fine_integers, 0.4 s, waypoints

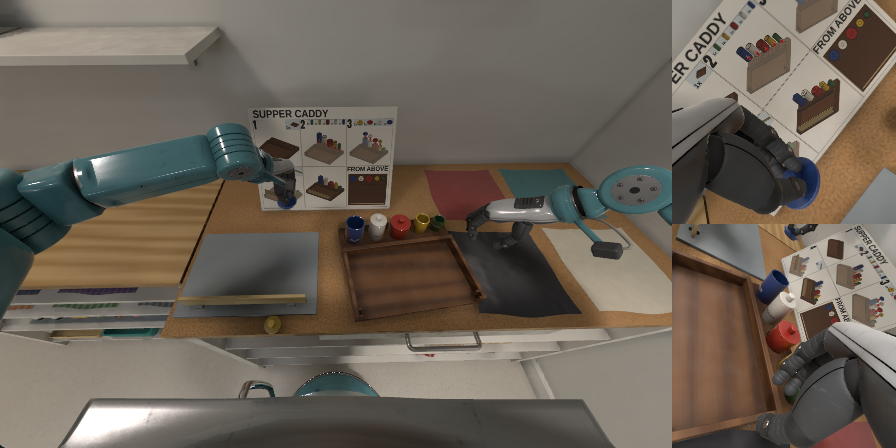R 423 -332 943, 0 0 -100, 57 82 0, 32, tips 15 24 124, 21 70 125, 4 70 125. L 547 125 953, 0 0 -100, -98 21 0, 6, tips 16 -35 124, 21 -55 125, 4 -56 126. Base. Head 0 52. Camera 143 0 1357, 62 0 -79, 0 -100 0
42336,-33203,94318,-9402,-29951,43,3164,1483,2354,12420,2102,7036,12521,396,6998,12508,54665,12472,95316,-19781,24385,28,594,1552,-3452,12413,2147,-5473,12500,386,-5619,12559,0,0,0,17,9070

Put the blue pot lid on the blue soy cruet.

41539,-31543,94309,-9397,-29941,31,3198,1463,2349,12416,2099,7044,12518,396,6954,12554,53000,4544,95939,-19565,24647,-39,0,1565,-4855,11925,2065,-4722,12198,404,-4902,12276,-19,0,1,-2,9075
